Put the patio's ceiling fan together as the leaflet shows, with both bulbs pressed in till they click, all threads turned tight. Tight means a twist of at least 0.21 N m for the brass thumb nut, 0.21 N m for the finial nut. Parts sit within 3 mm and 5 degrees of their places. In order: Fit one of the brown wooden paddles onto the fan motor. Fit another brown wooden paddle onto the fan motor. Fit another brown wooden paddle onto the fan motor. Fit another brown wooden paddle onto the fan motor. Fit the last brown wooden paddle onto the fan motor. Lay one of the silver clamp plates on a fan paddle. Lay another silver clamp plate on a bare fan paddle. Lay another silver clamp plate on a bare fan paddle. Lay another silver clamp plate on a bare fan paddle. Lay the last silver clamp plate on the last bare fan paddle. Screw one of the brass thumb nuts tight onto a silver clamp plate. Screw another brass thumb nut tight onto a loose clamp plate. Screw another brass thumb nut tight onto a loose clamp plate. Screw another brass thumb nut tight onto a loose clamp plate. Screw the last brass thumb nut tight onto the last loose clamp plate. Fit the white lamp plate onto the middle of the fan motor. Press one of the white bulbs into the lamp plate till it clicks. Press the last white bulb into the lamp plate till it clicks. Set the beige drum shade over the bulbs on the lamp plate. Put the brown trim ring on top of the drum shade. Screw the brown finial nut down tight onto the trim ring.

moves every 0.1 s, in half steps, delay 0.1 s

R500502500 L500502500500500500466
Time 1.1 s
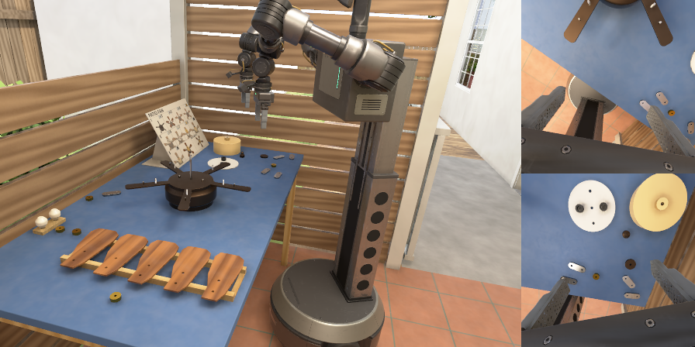C524 R489599684500600500483500599110e521483711 L506596583500600500483500599110e508499527

L499506485500496500500
L498512465500490500500
L496522434500480500500
L495530405500472500500
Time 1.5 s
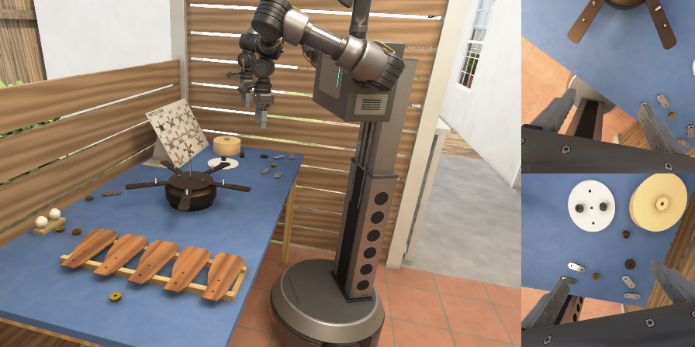C524 R489599685500600500483500599110e521483711 L506597579500600500479500598077e508500525

L494536384500466500500
L493538375500462500500
L494540373500460500500
L496542372500460500500
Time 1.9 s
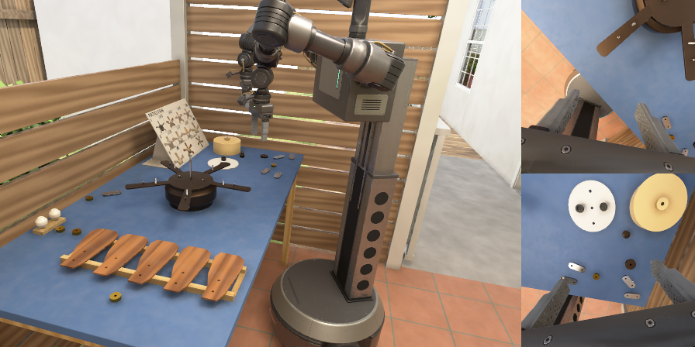C524 R489599684500600500483500599110e521483711 L505603557500600500457500590076e508504506

L505544373500462500500e532526385
L516546374500460500500
L530546380500460500500
L547548384500458500500
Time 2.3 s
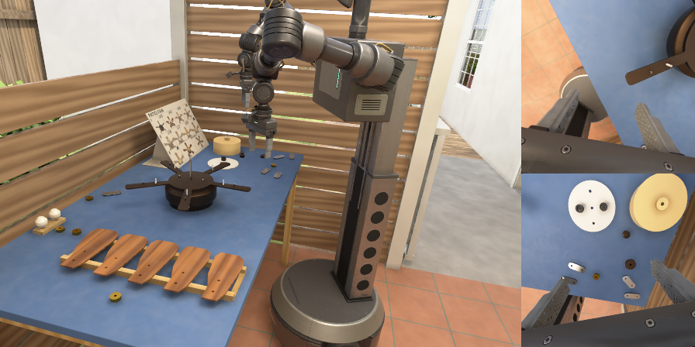C524 R489599684500600500483500599110e521483711 L506611533500600500435500576076e513510484

L562550390498460501500
L569550398498462501500
L574550401499462498500
L576550400499460498500e591556397
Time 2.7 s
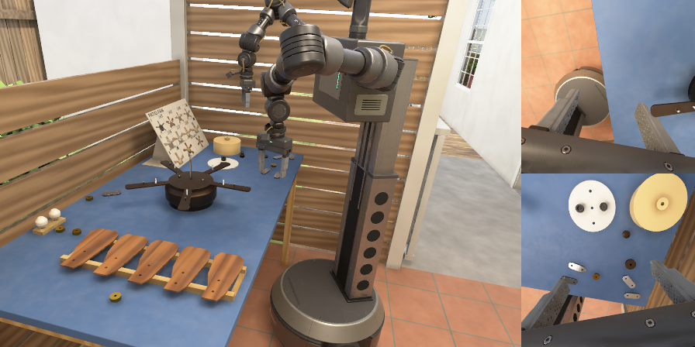C524 R489599684500600500483500599110e521483711 L519622510500600500416500554076e528521459

L576550400500460500500
L575552398498460501500e621564403
L574550401500462500500e633556412
L574550401500462500500
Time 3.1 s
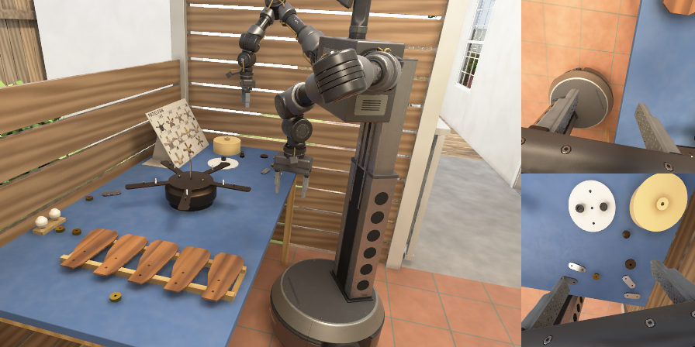C524 R489599684500600500483500599110e521483711 L532630493500600500406500533076e544530444

L579550403500462500500
L585550409498460501500e653536452
L595548419498460501500
L603548431500460500500
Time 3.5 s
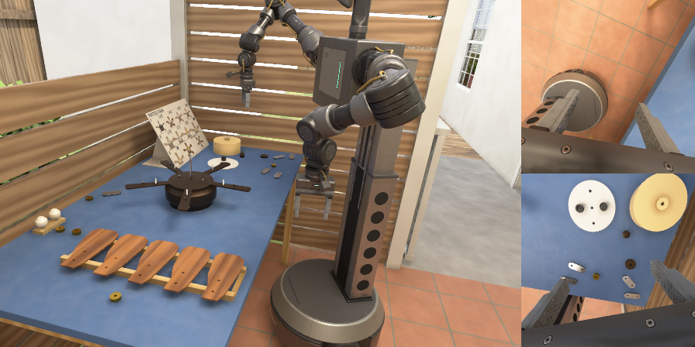C524 R489599684500600500483500599110e521483711 L547639475500600500400500508076e572538431

L612546445500460500500
L620544456500460500500
L624540466500460500500
L625540470500462500500
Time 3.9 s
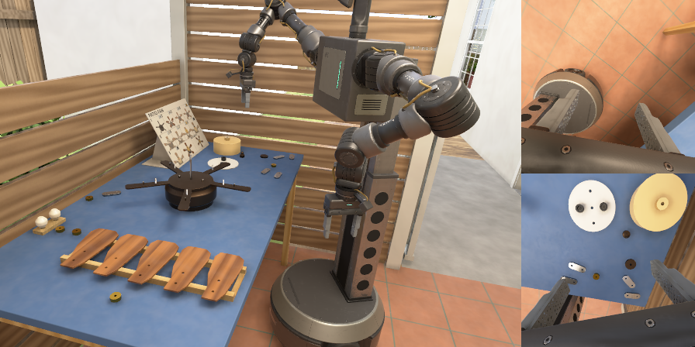C524 R489599684500600500483500599110e521483711 L569648465500600500402500481076e599540428

L617538472500464500500e595474512
L611536472500466500500e567468511
L593530476500470500500e538470506
L570522482498478501500e521476505
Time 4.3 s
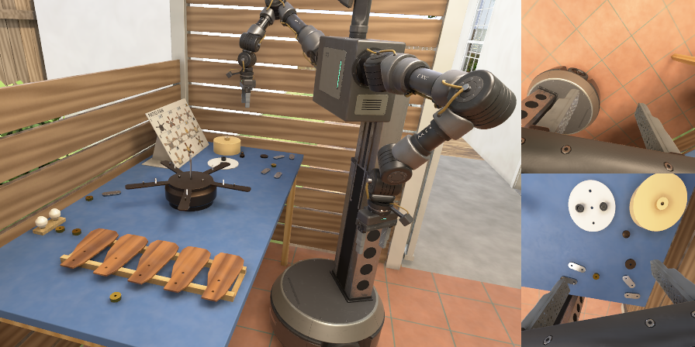C524 R489599684500600500483500599110e521483711 L594655459500600500410500456076e620535431

L541514490500486500500
L518506496500494500500
hold
L501502502
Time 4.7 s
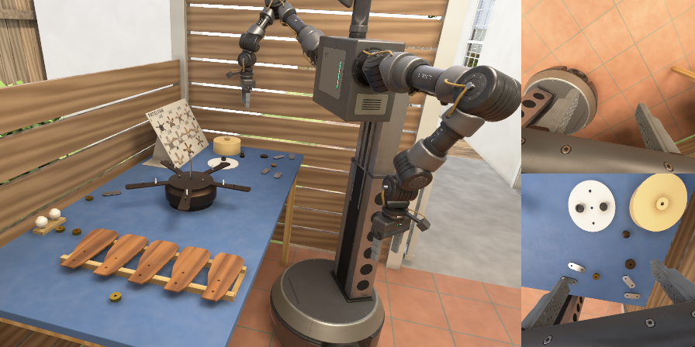C524 R489599684500600500483500599110e521483711 L599656458500600500413500451076e621533431

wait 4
L498504501
hold
hold
hold
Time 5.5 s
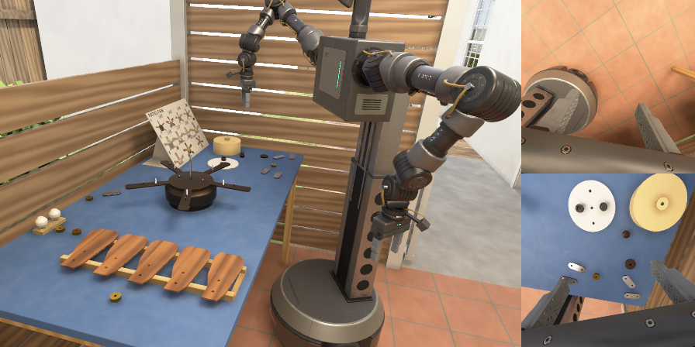C524 R489599684500600500483500599110e521483711 L599657458500600500413500451076e620533431

B500500501
B501500506
B502500514
B503500525
R499502496 L500504500 B505500535
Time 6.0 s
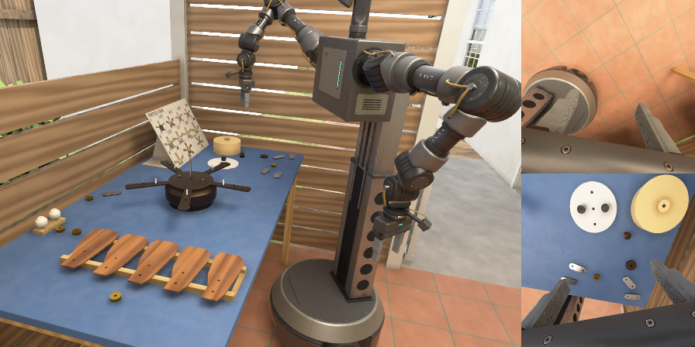C524 R487599683500600500481500598110e519483710 L600657458500600500414500449076e623533431

L502504499 B506500545
B508500554
L502502499 B508500561
R499502498 B509501567
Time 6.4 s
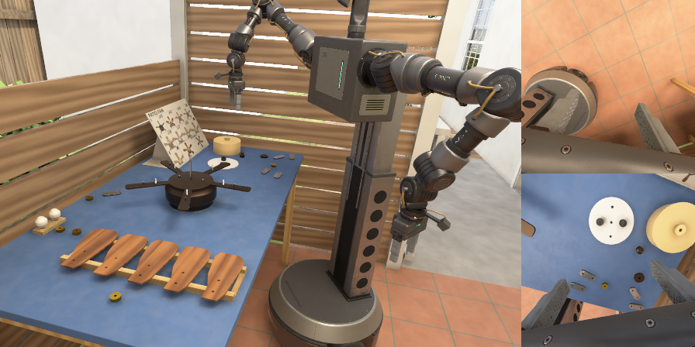C524 R475599667500600500470500595110e502483698 L614657458500600500420500439076e639533434

B510501573
L503502501 B511501579
R499502498 B512501582
B512501584
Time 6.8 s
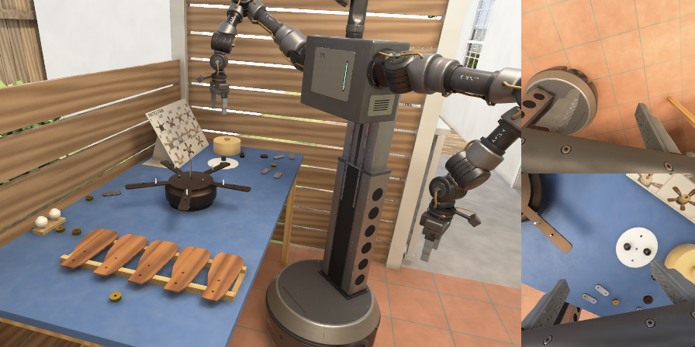C524 R458599638500600500451500587110e478483674 L637657462500600500435500424076e667533444

B512501585
B512501585
B512501585
B511501581
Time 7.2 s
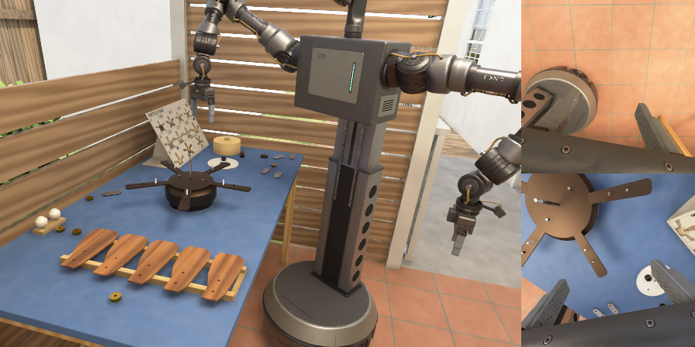C524 R446599600500600500431500572110e457483640 L663657473500600500455500411076e695533463

B510501577
B510501572
B509501566
L500502500 B508501559
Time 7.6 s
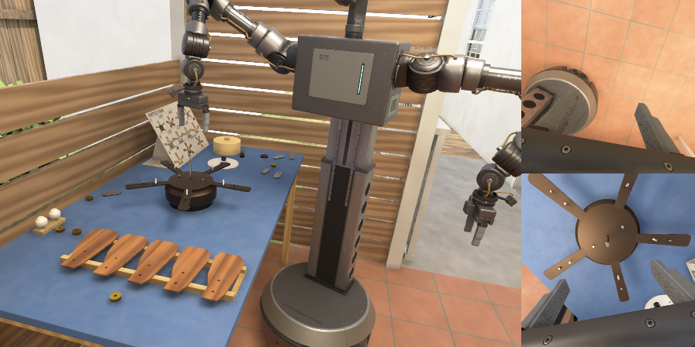C524 R443599563500600500417500555110e445483605 L683657488500600500476500403076e717533486

B507501551
B506500542
R499502503 B505500533
L497502499 B503500523
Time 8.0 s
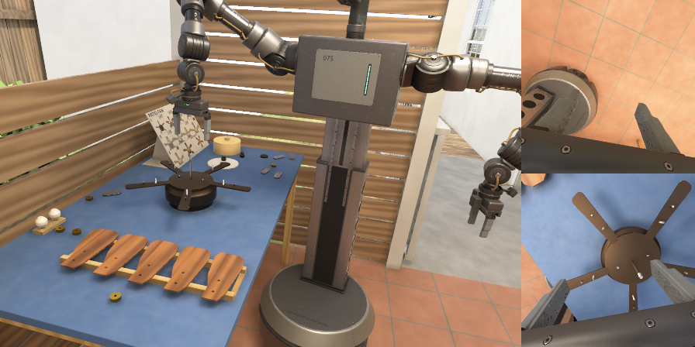C524 R446599538500600500409500542110e442483580 L695657501500600500491500400076e729533503

B502500513
R499502504 B503500503
B509500492
R498502501 B520500478
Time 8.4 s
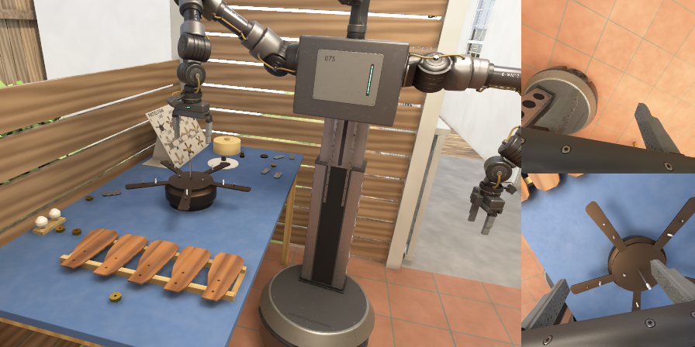C524 R448599531500600500407500538110e441483572 L698657504500600500495500400076e732533508

R497504497 L496502495 B533499465
R494506494 L495502491 B544498453
B553497445
R495506498 B561497438
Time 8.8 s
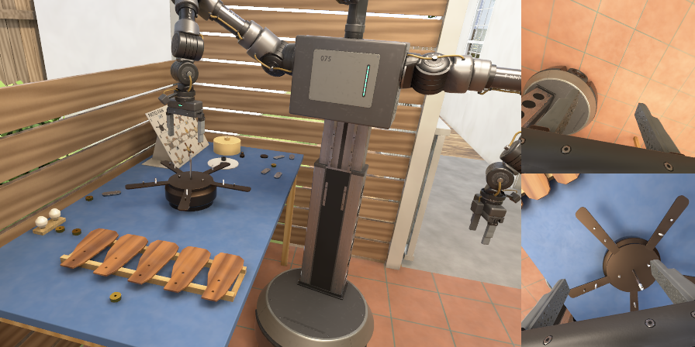C524 R440598534500600500411500545110e437483575 L686657485500600500487500401076e720533486

B566496434
R499502503 L498502501 B569496430
B570495428
B568496431
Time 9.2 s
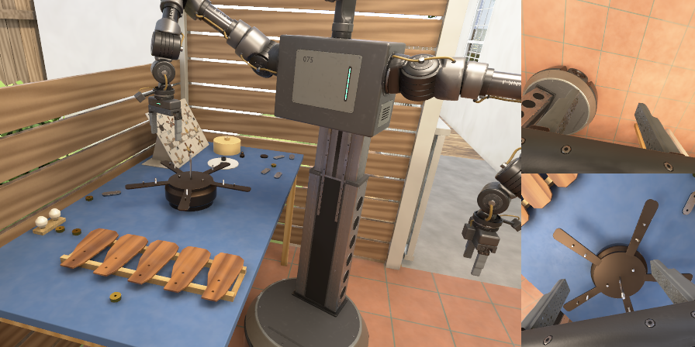C524 R422599539500600500421500561110e427483580 L654657444500600500469500405076e688534439

B566496433
B560496441
R501502504 B552497447
L503500503 B542498458
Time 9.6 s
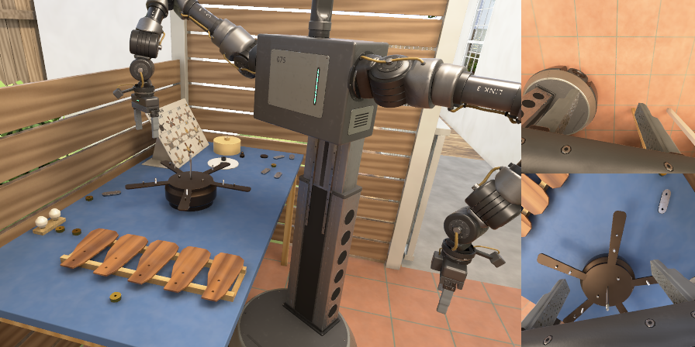C524 R404599547500600500434500575110e418483587 L615657409500600500451500413076e647534398

B532498469
R504500501 B520499480
L506502504 B509499491
L508502504 B502499495
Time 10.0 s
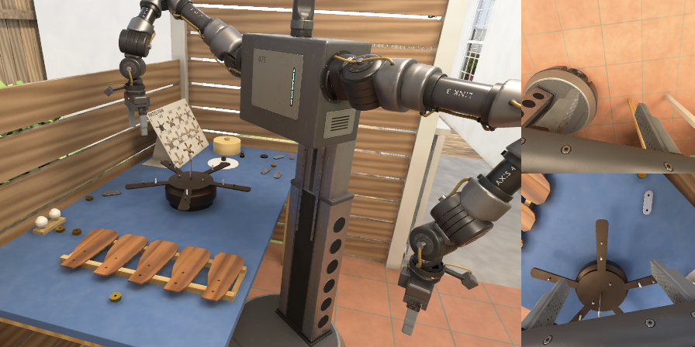C524 R396599553500600500442500582110e413483591 L591657395501600500443501418076e623534380

B498499490
R503500501 B497499480
B497499471
L496502499 B497499463
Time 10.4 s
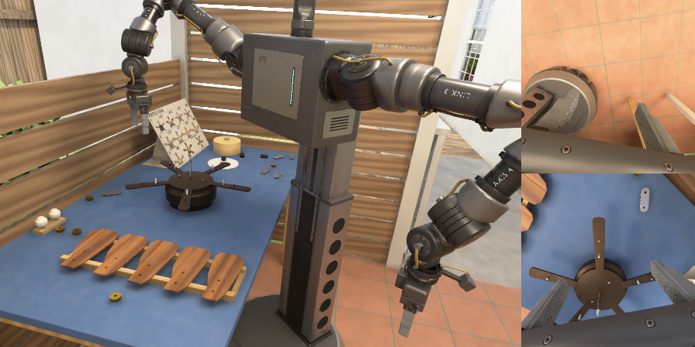C524 R398599556500600500444500583110e415483594 L590657394500600500441500420076e620533378

R499504503 L496502499 B496499456
B495500450
B494500443
L501502502 B493500437
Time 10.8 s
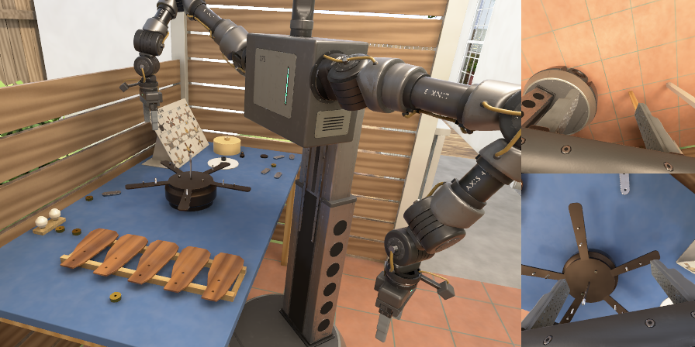C524 R404599574500600500454500589110e427483609 L575657389500600500431500427076e604534370

R501502502 L498502501 B492500431
B492500426
B492500422
B491500417
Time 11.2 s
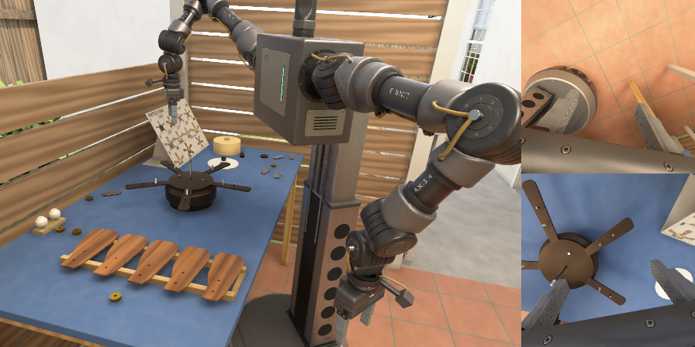C524 R420599600500600500472500596110e449483630 L553657386500600500419500442076e578534362

B491500414
R503502501 B490500412
B490500410
L500502500 B490500409
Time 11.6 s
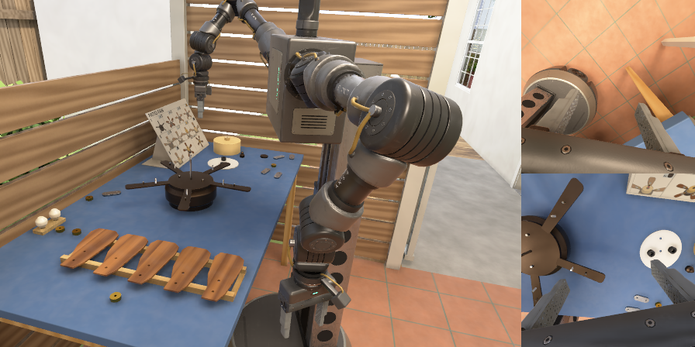C524 R446599627500600500495500600110e481483650 L525657388500600500407500462076e544534359

B491500408
B491500410
B490500411
L500502500 B490500414
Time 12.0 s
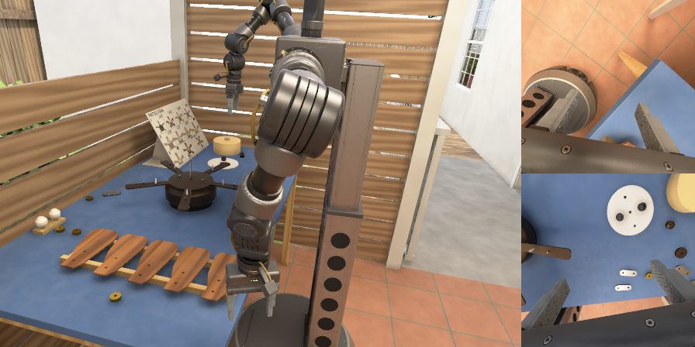C524 R480599648500600500521500598110e520483662 L497657397500600500401500487076e507534364

B491500416
B492500420
B492500426
B492500432
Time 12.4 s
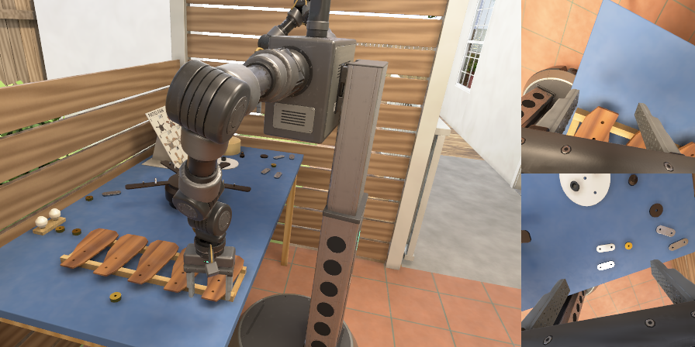C524 R516599660500600500543500590110e557483664 L474657412500600500400500510076e476534377

R497500499 B493500438
L501502497 B493500444
B494499452
B495499459
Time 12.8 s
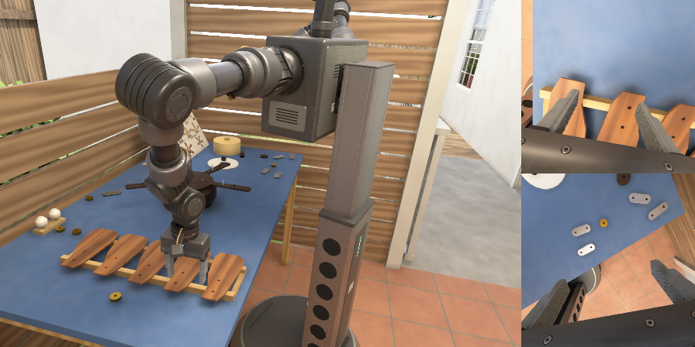C524 R544599663500600500558500581110e585483659 L459657426500600500404500527076e455534392

B497499467
B497499475
R498502501 L501502497 B498499483
R496502499
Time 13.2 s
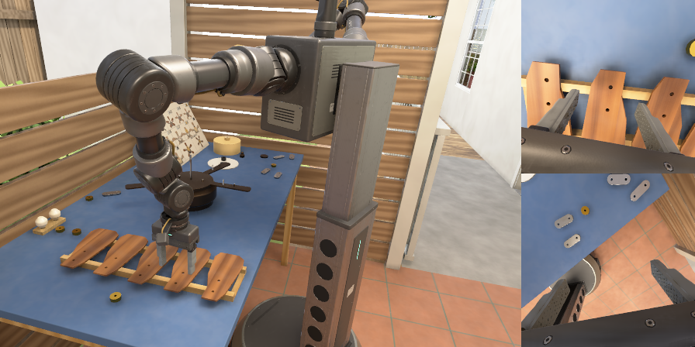C524 R560599663500600500566500575110e601483655 L451657436500600500407500537076e444534402

hold
hold
L500504500
hold
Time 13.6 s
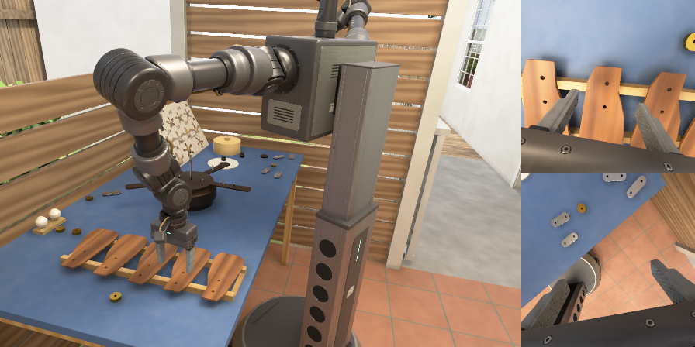C524 R561599662500600500567500574110e602483654 L450657437500600500408500538076e443533403

hold
hold
hold
hold
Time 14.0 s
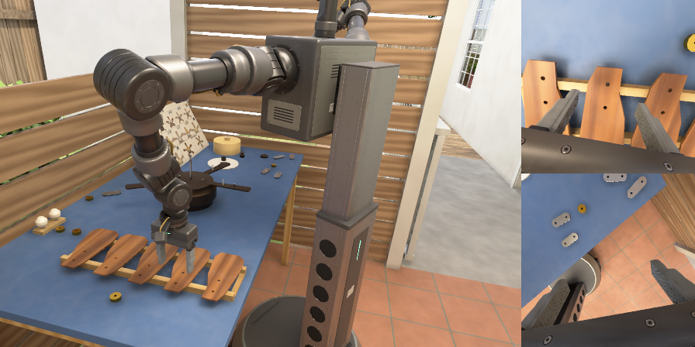C524 R561599662500600500567500574110e602483654 L451657436500600500408500538076e443533403

L504514488500488500500 B500500500
L509524476500476500500
L509538478500478500500
L502542489
L500532500
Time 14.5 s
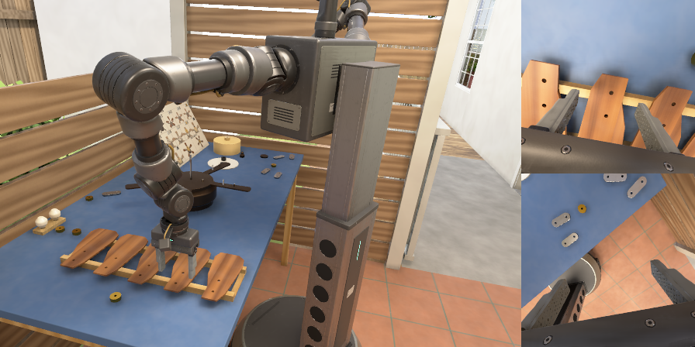C524 R561599662500600500567500574110e602483654 L452660433500600500404500528076e442535404

L500516500
hold
hold
hold
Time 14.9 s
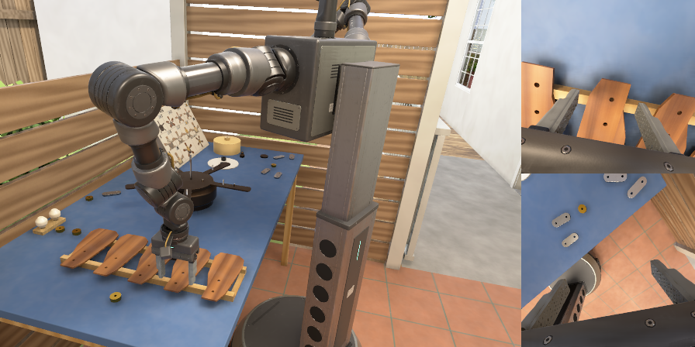C524 R561599662500600500567500574110e602483654 L452664433500600500404500527076e439538406

hold
L499512503
L499524504500498500500
L499530504
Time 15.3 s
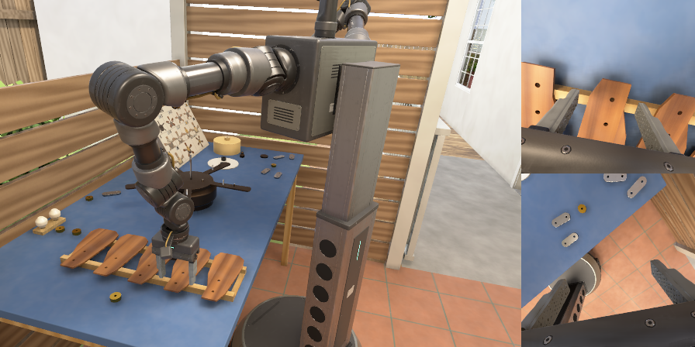C524 R561599662500600500567500574110e602483654 L452665433500600500404500527076e439539407

L501528502500498500466
L500518500500500500500
hold
hold
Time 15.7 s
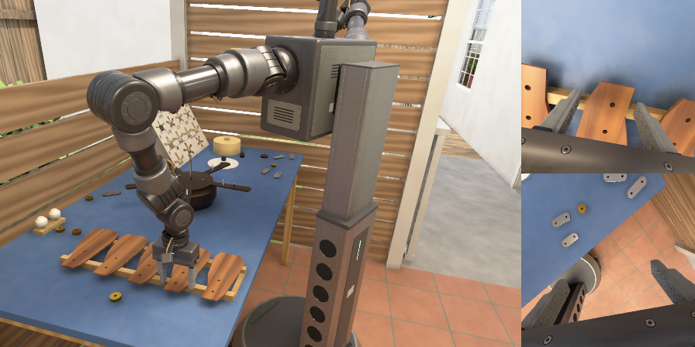C524 R561599662500600500567500574110e602483654 L452669434500600500404500526065e436543410

hold
hold
L500498500
L500478500
L498454505500502500500
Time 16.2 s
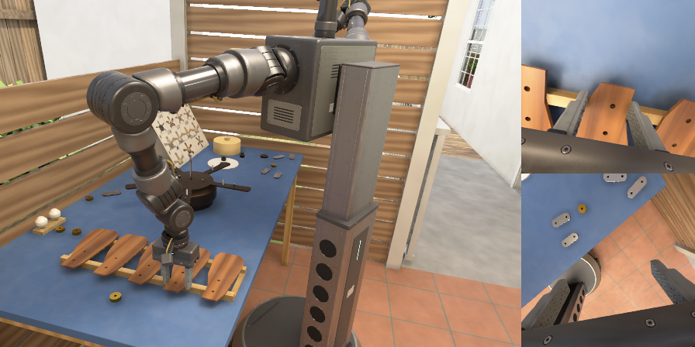C524 R561599662500600500567500574110e602483654 L452669434500600500404500527053e436543410

Re502498499 L490436527500510500500e527452474
L481430555500520500500
L469436587500534500500
L457446610500542500500
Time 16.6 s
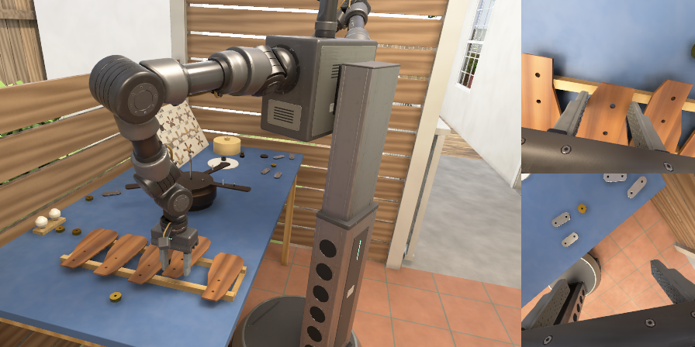C524 R561599662500600500567500574110e602483654 L450657440500600500406500535053e440535406

L452452618500546500500
L452454618500546500500
L452454618500546500500
L456454619499546498500
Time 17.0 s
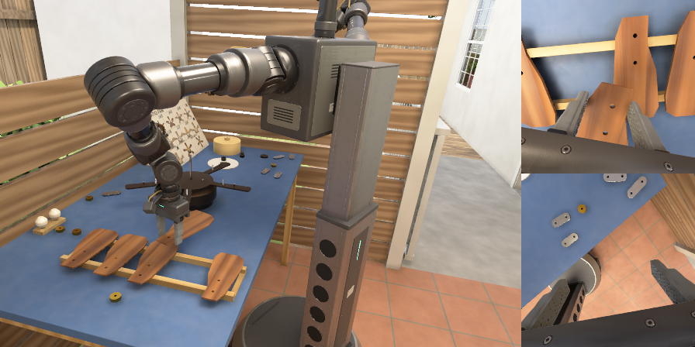C524 R561599662500600500567500574110e602483654 L442648460500600500419500558053e434539411

L459454622497548499500e424530600
L466458622498548501500e427522614
L485466628498552501500e425514632
L513478629500552500500e429500651
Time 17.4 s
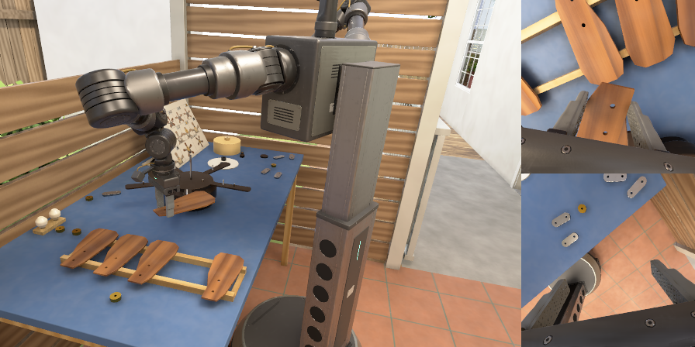C524 R561599662500600500567500574110e602483654 L434639483500600500441500580053e420546429

L545492624500552500500e435488673
L568502616500550500500e449484689
L582510609500548500500e469490699
L588514607501548497500e491494700
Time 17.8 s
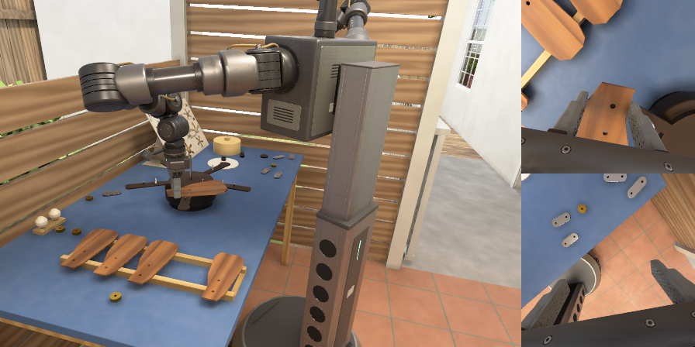C524 R561599662500600500567500574110e602483654 L440636506500600499471500596053e408545461

L589514605501548497500e513508692
L589514605501546497500e530508684
L585514600500544500500e544502677
L577514590500540500500e553500653
